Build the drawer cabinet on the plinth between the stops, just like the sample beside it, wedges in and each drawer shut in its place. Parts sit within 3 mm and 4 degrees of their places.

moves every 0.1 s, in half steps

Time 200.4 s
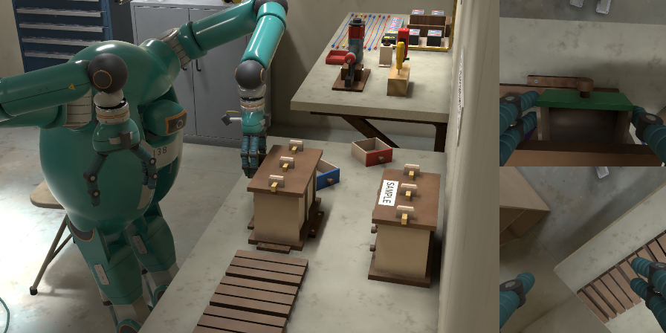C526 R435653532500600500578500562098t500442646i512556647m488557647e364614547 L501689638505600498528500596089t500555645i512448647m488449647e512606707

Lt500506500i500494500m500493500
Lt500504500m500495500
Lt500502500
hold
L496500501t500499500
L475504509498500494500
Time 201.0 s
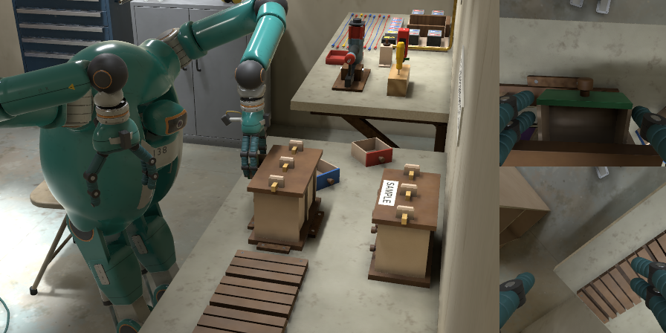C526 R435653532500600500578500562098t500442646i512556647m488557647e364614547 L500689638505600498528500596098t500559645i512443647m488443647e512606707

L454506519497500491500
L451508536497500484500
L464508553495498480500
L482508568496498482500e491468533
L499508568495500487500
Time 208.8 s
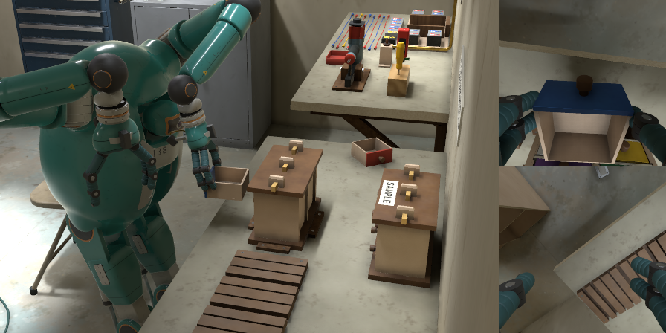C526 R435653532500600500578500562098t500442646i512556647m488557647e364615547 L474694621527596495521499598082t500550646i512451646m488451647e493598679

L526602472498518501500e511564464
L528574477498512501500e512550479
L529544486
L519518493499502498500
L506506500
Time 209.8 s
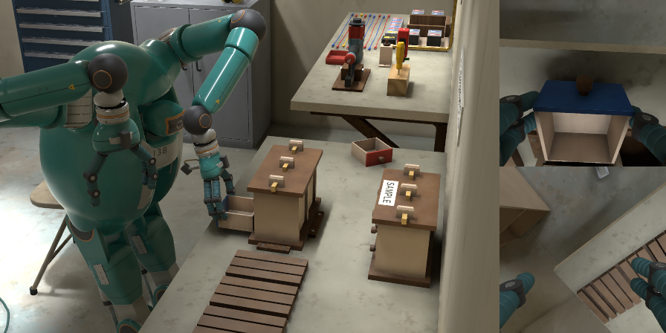C526 R435653532500600500578500562098t500442646i512556647m488557647e364615547 L481709616526596492528501596082t500550646i512451646m488451647e496610674

L513502495
L516502497
L521500495
L533500491
L542500487
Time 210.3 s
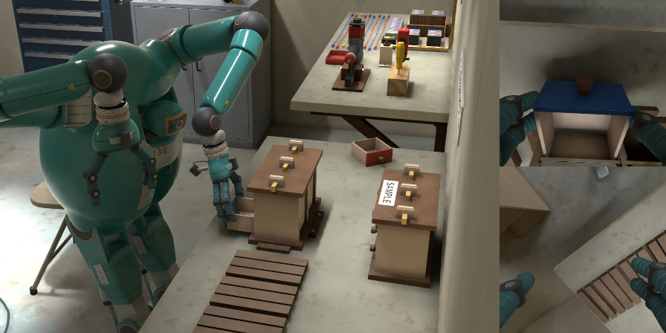C526 R435653532500600500578500562098t500442646i512556647m488557647e364615547 L487710615526596492527500596082t500550646i512451646m488451647e498612675

L544500487
L542500487
L535500490
L523502494e501502502
L511502496
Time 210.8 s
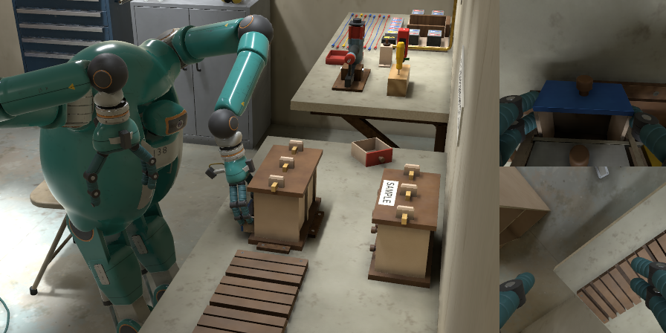C526 R435653532501600500578499562098t500442646i512556647m488557647e364615547 L497710612526596492527500596082t500550646i512451646m488451647e501615677

hold
L498500501
hold
Lt500475498i500521499m500520499
L500500500t500492500i500507500m500507500
Lt500501500i500499500m500499500
Lt500502500i500498500m500498500
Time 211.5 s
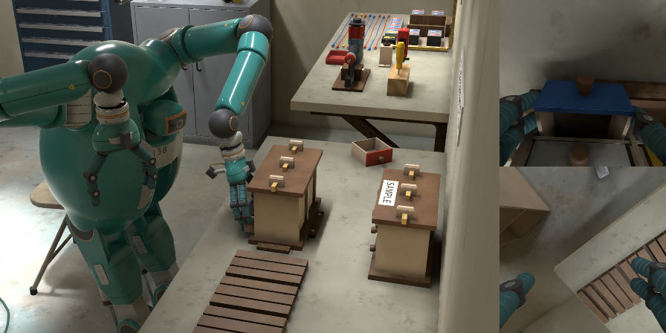C526 R435653532500600500578500562098t500442646i512556647m488557647e364614547 L497710612526596492528500596084t500552646i512450647m488450647e501615677

Lt500502500i500497500m500497500
Lt500503500i500496500m500496500
Lt500506500i500494500m500494500
Lt500505500i500496500m500496500
Lt500502500
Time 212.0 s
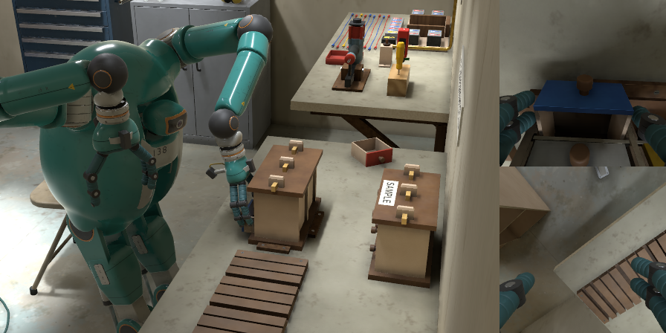C526 R435653532500600500578500562098t500442646i512556647m488557647e364614547 L497710612526596492527500596097t500558646i512444647m488444647e501615677

hold
L496500501
L477504506
L459510515499500498500
L454512527499500496500
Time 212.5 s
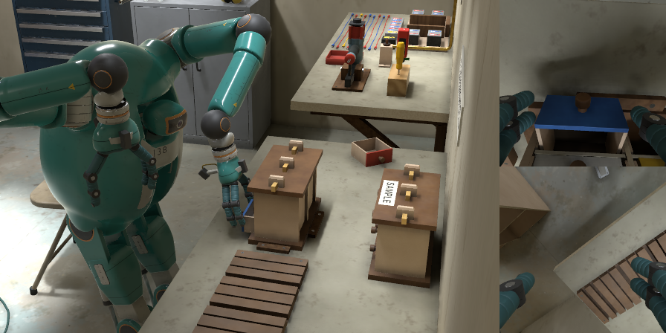C526 R435653532500600500578500562098t500442646i512556647m488557647e364614547 L491712614527596492527501596097t500558646i512444647m488444647e500614676

L461512539
L478512557499500498500e502480512
L494512566499500498500
L507508555
L520502531
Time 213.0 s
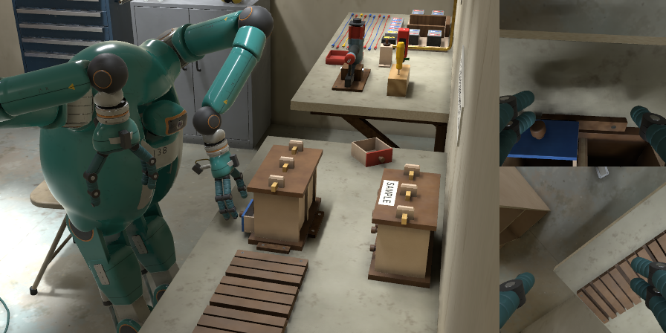C526 R435653532501600500578499562098t500442646i512556647m488557647e364615547 L488714628529595491528501596097t500558646i512444647m488444647e501610680

L531502508
L538500495
L540500488
L535500490
L520500495
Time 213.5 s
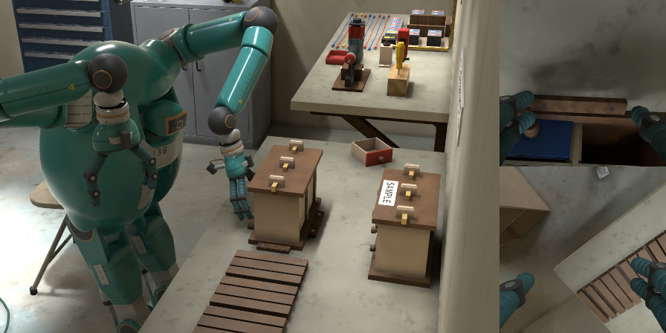C526 R435653532500600500578500562098t500442646i512556647m488557647e364615547 L497714627529595491528501596097t500558646i512444647m488443647e505611684

L508500497
hold
hold
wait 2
L484494514499496498500t500503500i500496500m500497500
L470490536500490500500e491478505
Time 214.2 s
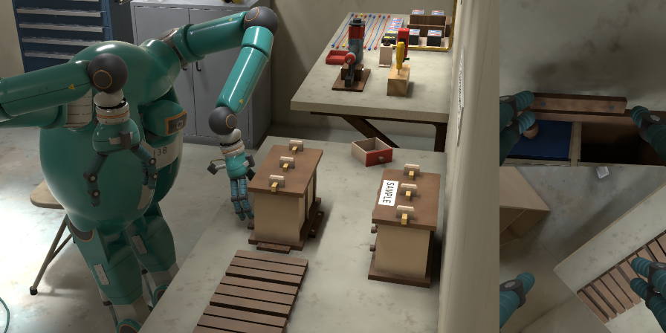C526 R435653532500600500578500562098t500442646i512556647m488557647e364615547 L496714628529595491526501596099t500559646i512443647m488443647e504611684

L475488566499478503500m500497500e501470527
L487486596495466504500i500499500e514470552
L497486618494456506500e524472574
L510484624494448506500
L536484619494436506500
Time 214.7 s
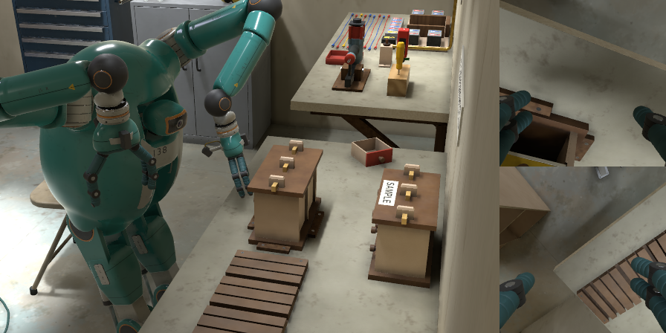C526 R435653532500600500578500562098t500442646i512556647m488557647e364614547 L492710651528596496498505600103t500561646i512440647m488440647e508603700

L560488610493426509500
L584492593491422510500e519500631
L601494581491420510500e507504623
L611494569491420510500e501512606
L617496560491424510500e498518585
